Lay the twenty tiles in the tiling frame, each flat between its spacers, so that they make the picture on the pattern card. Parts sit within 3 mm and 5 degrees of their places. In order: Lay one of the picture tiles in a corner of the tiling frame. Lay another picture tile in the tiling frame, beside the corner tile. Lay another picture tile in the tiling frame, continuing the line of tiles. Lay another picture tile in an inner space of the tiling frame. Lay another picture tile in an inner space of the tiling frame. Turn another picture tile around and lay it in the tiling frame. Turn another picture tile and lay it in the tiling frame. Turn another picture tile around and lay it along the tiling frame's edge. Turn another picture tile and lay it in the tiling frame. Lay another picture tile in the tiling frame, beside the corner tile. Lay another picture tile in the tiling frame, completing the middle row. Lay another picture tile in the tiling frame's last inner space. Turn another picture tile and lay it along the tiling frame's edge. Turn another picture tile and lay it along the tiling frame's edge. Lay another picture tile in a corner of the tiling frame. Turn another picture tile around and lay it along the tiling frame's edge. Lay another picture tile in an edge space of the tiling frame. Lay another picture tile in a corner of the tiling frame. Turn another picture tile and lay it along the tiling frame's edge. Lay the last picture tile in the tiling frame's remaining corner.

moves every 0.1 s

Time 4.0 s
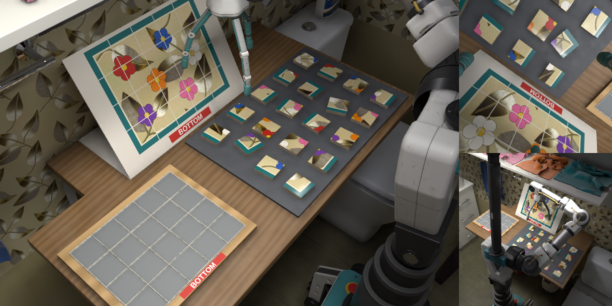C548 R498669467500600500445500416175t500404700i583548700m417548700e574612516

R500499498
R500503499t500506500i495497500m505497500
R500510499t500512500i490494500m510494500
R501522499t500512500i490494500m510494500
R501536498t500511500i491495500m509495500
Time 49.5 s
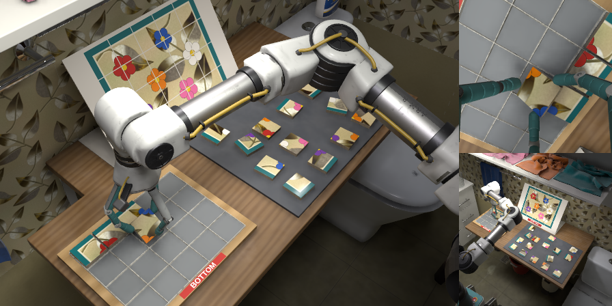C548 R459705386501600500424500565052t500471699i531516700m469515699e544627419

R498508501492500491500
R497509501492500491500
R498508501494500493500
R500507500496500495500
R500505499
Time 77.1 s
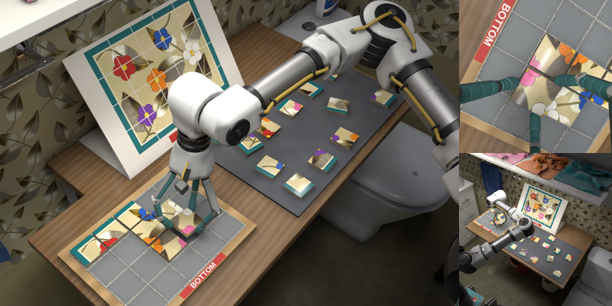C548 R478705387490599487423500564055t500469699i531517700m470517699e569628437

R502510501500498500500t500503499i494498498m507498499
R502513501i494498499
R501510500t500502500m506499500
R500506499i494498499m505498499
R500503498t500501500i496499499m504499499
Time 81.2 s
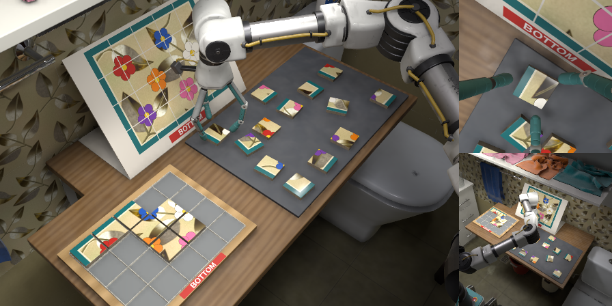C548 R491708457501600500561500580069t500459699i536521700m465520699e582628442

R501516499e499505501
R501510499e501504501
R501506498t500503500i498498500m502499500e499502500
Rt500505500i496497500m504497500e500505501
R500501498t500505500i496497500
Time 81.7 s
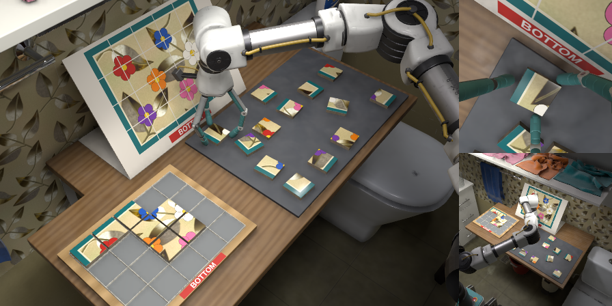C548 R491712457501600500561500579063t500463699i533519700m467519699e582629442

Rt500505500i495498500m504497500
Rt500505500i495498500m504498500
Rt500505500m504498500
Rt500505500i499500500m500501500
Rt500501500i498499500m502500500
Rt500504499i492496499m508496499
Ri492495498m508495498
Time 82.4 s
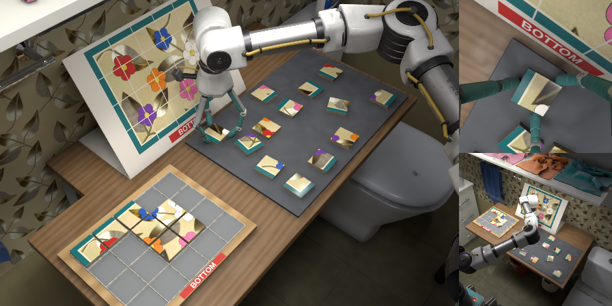C548 R491712457500600500561500579056t500469700i532519700m470517700e582630443

Rt500504499
R500495497500498500500t500504499
R500488495500494500500i492497499
R500477490500486501500
R500469484500477500500
R500470477500468500500e500490497
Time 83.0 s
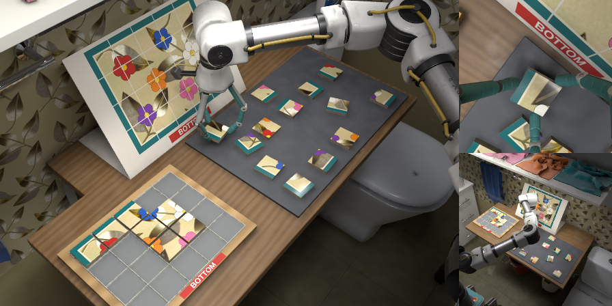C548 R491706454500600500549500587054t500470699i531518699m470516699e583628442

R499478472500461500500e499491497
R499488469500456500500
R499494468499454500500
R498497468499453500500
R499498468500453500500e496503500
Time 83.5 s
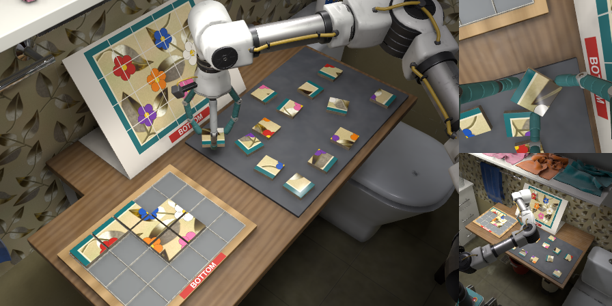C548 R490701442500600500487500599054t500470699i531518699m470516699e583626442

R499499468500453500500m508497499e496504500
R499499468500453500500e495502499
R499499468499454500500
R499498468499454500500
R499498467500453500500
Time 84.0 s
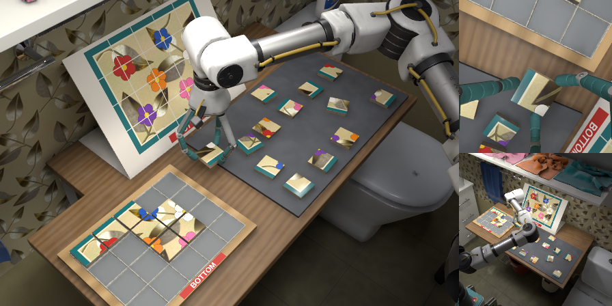C548 R489701428500600499426500567054t500470699i531518699m470517700e581627441

R499498467500453500500e492502498
R499499468500453500500
R499499468500453500500
R499499468500453500500
R498500468500454500500e489504497
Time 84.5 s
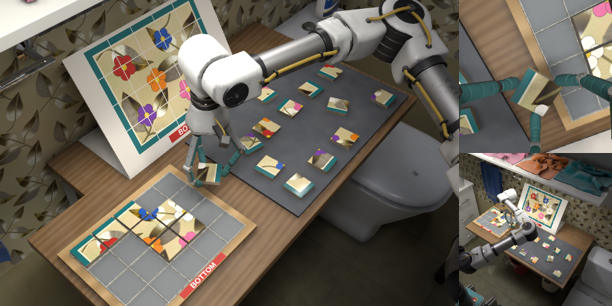C548 R489701415500600500400500502054t500470699i531518699m470517700e577628440

R498500468500454500500e490503497
R499502468500453500500e488504496
R499503470500456500500e489506497
R500505473500461500500e489507497
R500506478499469500500e492506498
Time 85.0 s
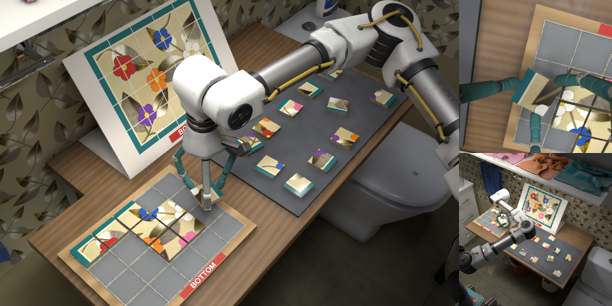C548 R488702403500600500417500444054t500470699i531518699m470517700e572629439

R500506484499478500500e494507499
R500505490500487500500
R500503494500493500500
hold
hold
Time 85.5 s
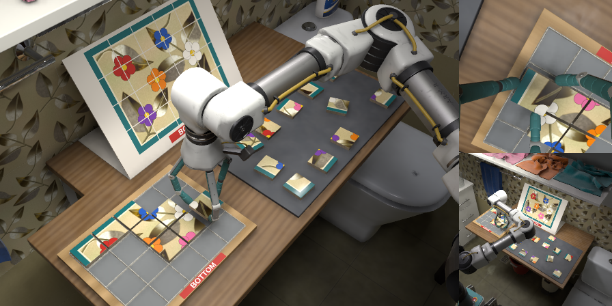C548 R488705398500600499436500424054t500470699i531518699m470517700e570631438

hold
R500506499i493497499m508498499
R500512500t500503500i494498499m507498499
R500515500t500502500m506498499
R500512499
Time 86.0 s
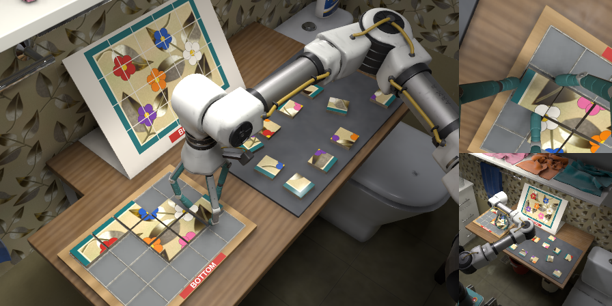C548 R488709398501600499436500424055t500470699i532518699m470517700e570633439

R501507499
R501504499t500501499i496499499m504499499
R501500499t500501500i499500500m501500500
R500498498t500499500i501500500m499500500
R500497498i501500500m499501500
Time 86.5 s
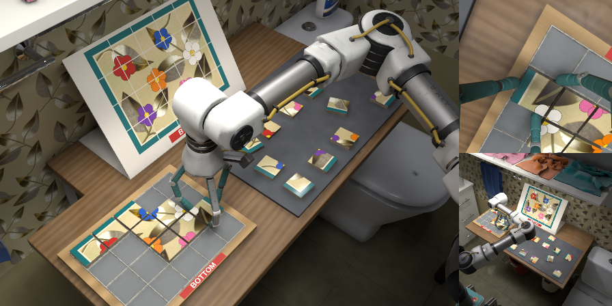C548 R488710398500600499436500424057t500469699i532519700m469518700e570634439

Rt500498500i502501500m499501500
Rt500497500m498502500
Rt500492500i505503500m495503500
Rt500492500i504502500m496502500
Ri501501500
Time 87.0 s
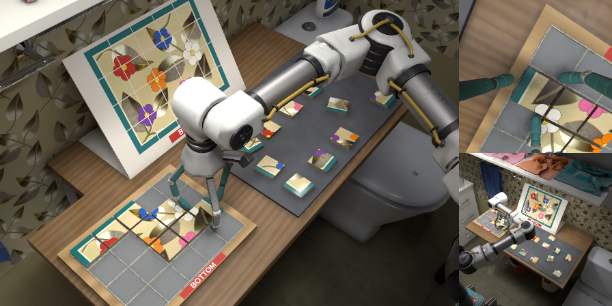C548 R488710398500600499436500424070t500460699i537521700m465521700e570634439

hold
R500495499i498499500
R500489499
R502483502
R506480508
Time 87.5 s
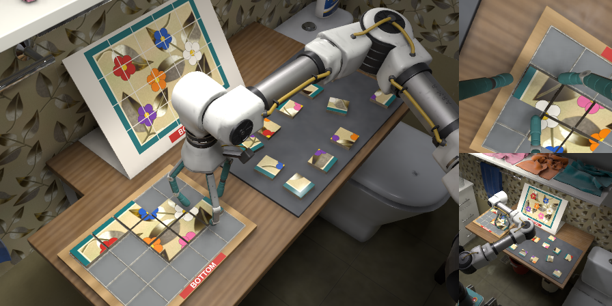C548 R488706399500600499436500424069t500459699i536521700m465521700e570633439

R513481520
R520484536e532495512
R528488551501500500500
R535491563
R539495569
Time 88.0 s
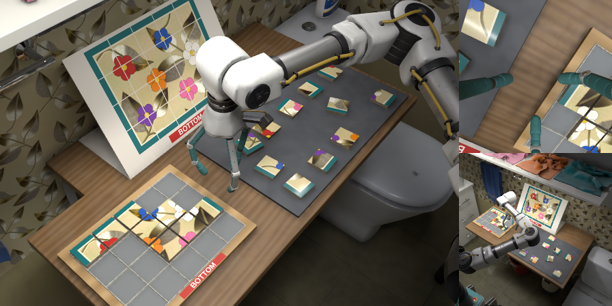C548 R498701418500600500436500424069t500459699i536520700m465521700e584632444

R541497572e553513514
R541500573e552513511
R541502573501500500500e547510507
R538503568
R533503560
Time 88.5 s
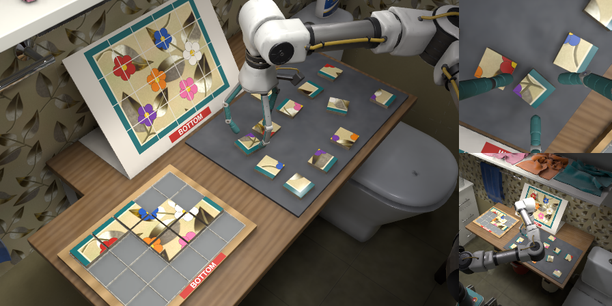C548 R514701447500600499436499424069t500459699i535520700m465521700e607637448

R527505547
R519506533
R511505519
R505502508
hold
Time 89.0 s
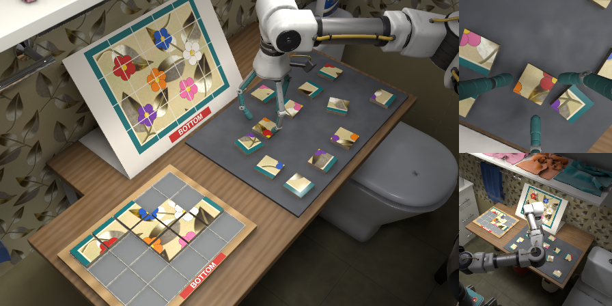C548 R523704462500600500436500424069t500459699i535520700m465521700e614640449

hold
hold
R501507498
R501515498
R502519499
R501516499
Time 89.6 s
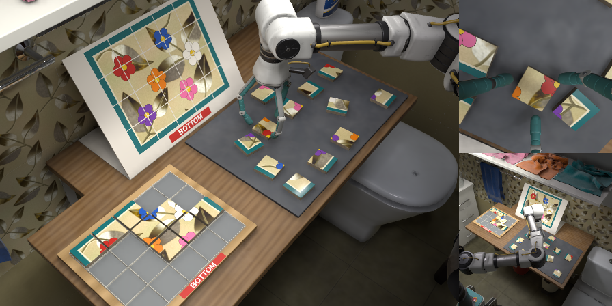C548 R523709462500600500436500424069t500459699i535520700m465521700e614642449

R501511498
R500506498t500503500i498499500m502498500
R500502499t500505500i496497500m504497500
R500500499t500505500i496497500m504497500
Rt500505500i496497500m505498500
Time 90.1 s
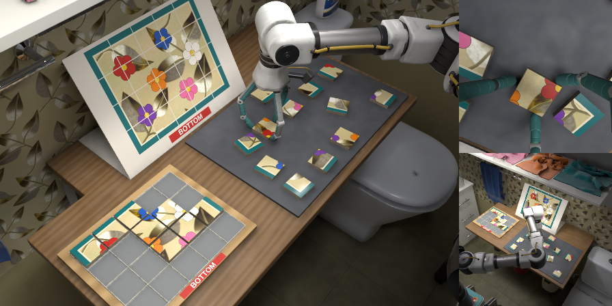C548 R523712462500600500436500424060t500464699i532518700m468518700e614643449

Rt500505500i495498500m505498500
Rt500505500i495498500m501500500
Rt500505500i499500500
Rt500502500i496498499m504498499
Rt500504499i492496498m509495498
Rt500503499
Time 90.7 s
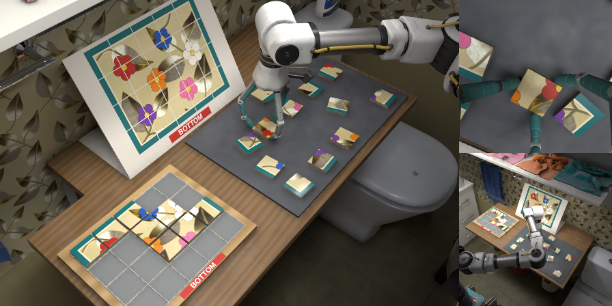C548 R523712462500600500436500424054t500470699i531517699m470517699e614643449

Rt500504499i492496499
R501495499m509496499
R501489499
R498482496501501500500m508496498e498491499
R493477490501504500500e491488499
R484476479501509499500
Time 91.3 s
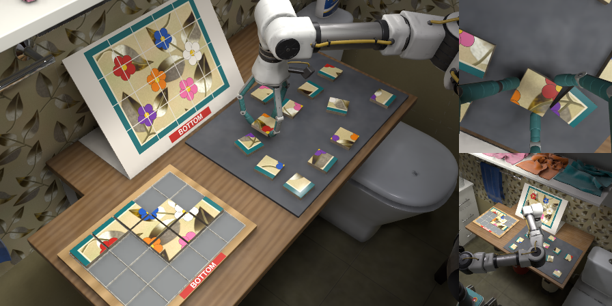C548 R522706460500600501433501425054t500470699i531517700m470517699e614640449

R474478466501516499500
R463483454502522498500
R455488443503528498500
R450492437503531498500e441483489
R448496434503532499500e439483485
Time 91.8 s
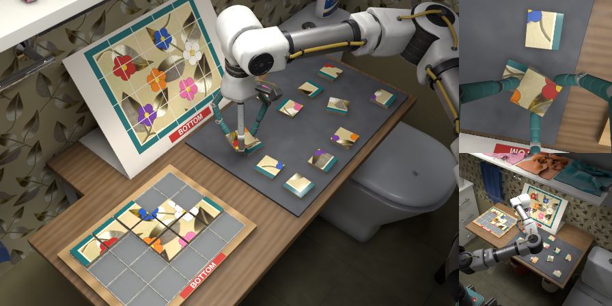C548 R506701442503600504413505450054t500470699i531517700m470517699e595634447

R448497434504533500500i492498498m508497499e436484480
R448498434504533500500e436487476
R448499435504533500500e435489471
R448499434504533500500e435489465
R448499434505533501500
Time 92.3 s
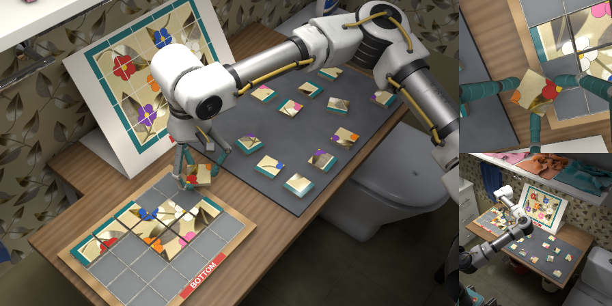C548 R481701412508599508400508503054t500470699i530518699m470517700e566627435

R448499434505533501500
R448501434505533502500e438497449
R448502435505533502500e439499442
R451503438505530502500e446502441
R457504444505527502500e453505442
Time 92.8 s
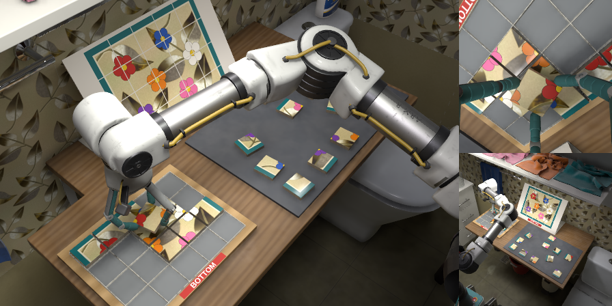C548 R458702385511599511413505549054t500470699i530518699m470517700e538625412

R467506456504521502500e464507452
R477507470503515502500
R487506482502509502500i492497499m509498499
hold
hold
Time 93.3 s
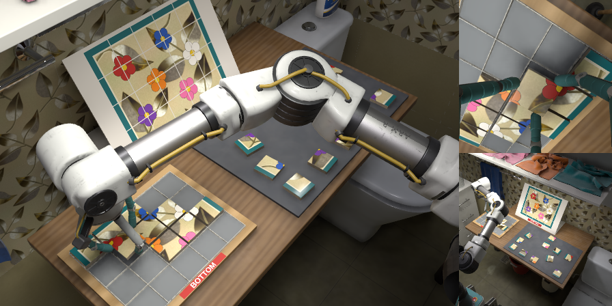C548 R450705375512598513424501564054t500470699i531518699m470518700e528627398

R500499499
hold
hold
R500504497500502500500
R500509497500503500500t500502500i493498499m507497499
R500512497500503500500
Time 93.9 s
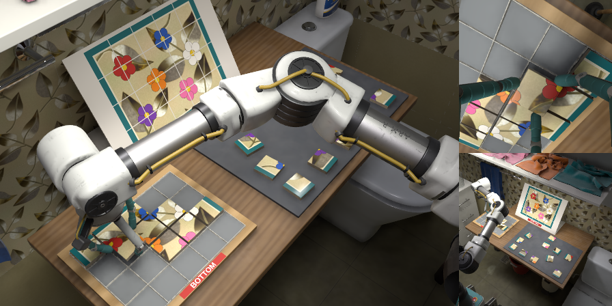C548 R450705375512599512424501565054t500470699i531518700m470518700e528628398

R500510498t500501500i494498499
R500506498
Ri495499499m505498499
Rt500501500i498500500m501500500
R501498499t500499500i500501500m499500500
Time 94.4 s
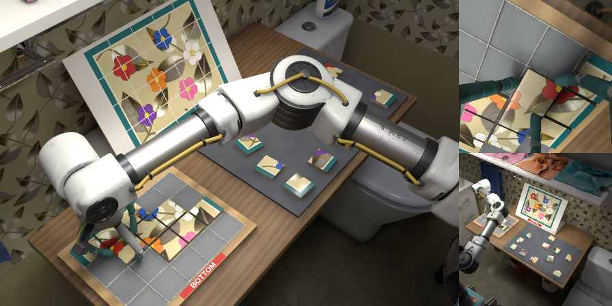C548 R449709374512599512426501567056t500469700i531518699m469518700e527630398

R501497499i501501500m499501500
Rt500498500i502501500m499501500
Rt500497500i502501500m498502500
Rt500491500i505503500m495503500
Rm496502500
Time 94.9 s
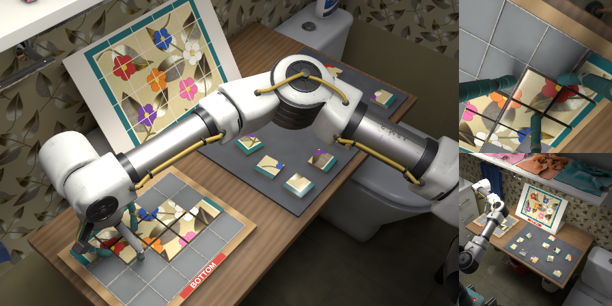C548 R450709375512599512426501567067t500462700i535520700m465521700e527630398

Ri502501500
hold
R500496498m500500499
R500489498
R503484501
R508482506
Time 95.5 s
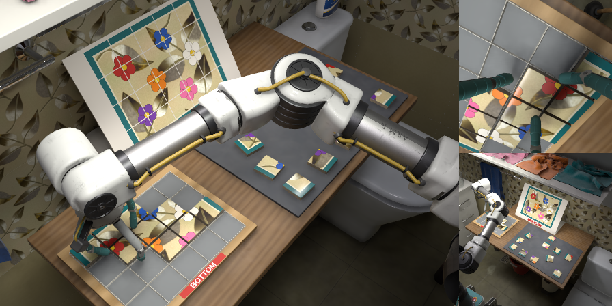C548 R449706375512599512426501567070t500459700i536521700m464521699e528628398

R517485518e515489519
R527487532e526487533
R538490544499500501500
R546493554498499501500
R551495560498499501500e553497557
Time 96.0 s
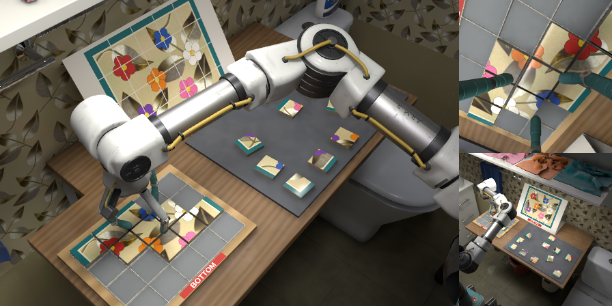C548 R462701389510599511425500566070t500459700i536521700m464521699e540623414

R553497563498499501500e558499554
R554498563e559501549
R554498562499500501500e560504544
R554500562499500501500e561507539
R553499562e564509534
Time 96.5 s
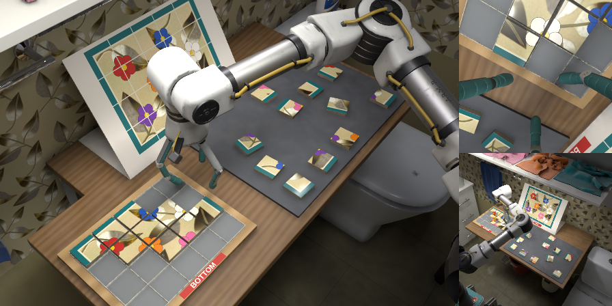C548 R485701417508599509425500566070t500459700i536521700m464521699e568623435

R553499563498499501500e562510529
R553498563
R554499563
R554498562499499501500
R554498563e559516512
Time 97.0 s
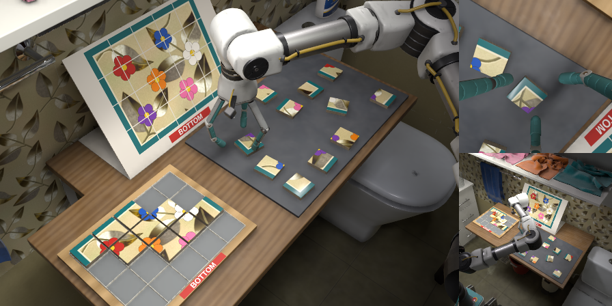C548 R508701444506600506424500565070t500459700i536521700m464521699e596629445

R553499563499499501500e553514508
R553499563499500501500e550515505
R553499562499500501500e545516503
R554499563499500501500e541515501
R554498563499499501500e536513499
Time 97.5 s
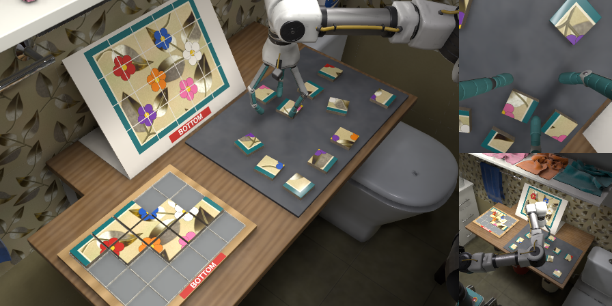C548 R532701472504600504423500564070t500459700i536521700m464521699e619635447

R554499562499499501500
R553499562
R553500563500499501500
R554501563499499501500
R551503559e505505499
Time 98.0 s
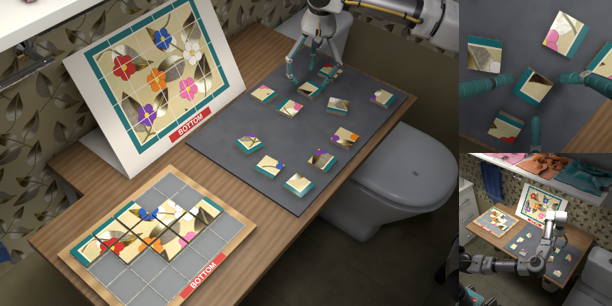C548 R555701500501600501422500563070t500459700i536521700m464521699e630641447

R545504552500500501500e499502500
R536505540e496501501
R525505528e495501501
R515504516501500500500
hold
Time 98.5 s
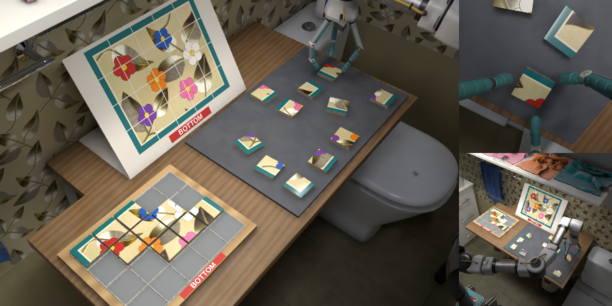C548 R569704517500600500422500563070t500459700i536521700m464521699e630641447

R503500501
hold
hold
R500498498
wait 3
R500497498
hold
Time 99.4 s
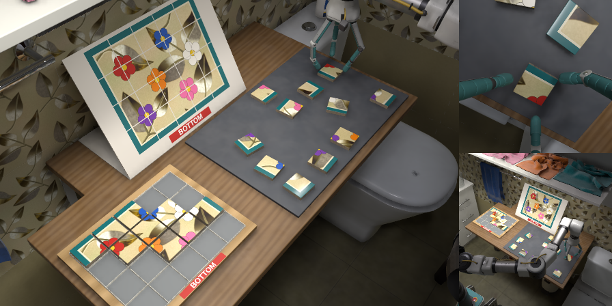C548 R570704518500600501422500563070t500459700i536521700m464521699e630641447

hold
hold
R500507498
R501515497499499500500
R501519498
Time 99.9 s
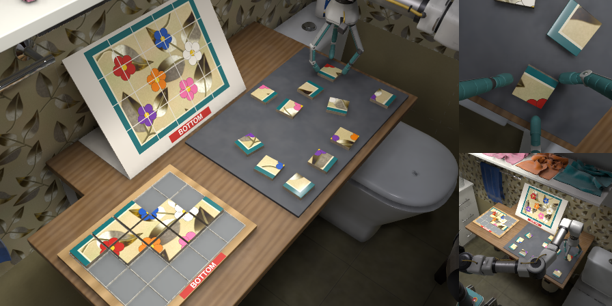C548 R570707518500600500422500562070t500459700i536521700m464521699e630642447

R501516498
R501511498
R500505498t500503500i498499500m502499500
R500502498t500505500i496498500m504497500
Rt500505500i496497500
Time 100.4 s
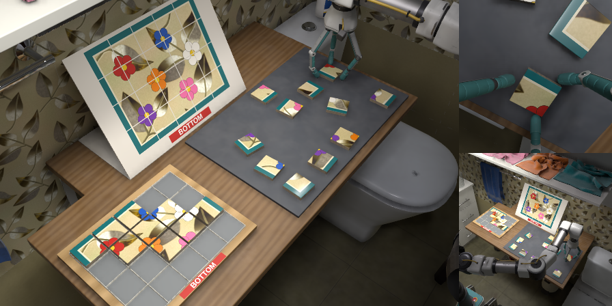C548 R570712518500600500422500562063t500463700i534520700m467519699e631643447

Rt500505500i496497500m504498500
R501499498t500505500i496497500m504498500
Rt500505500i495498500
Rt500505500i499500500m499500500
Rt500502499i497499499m503498499
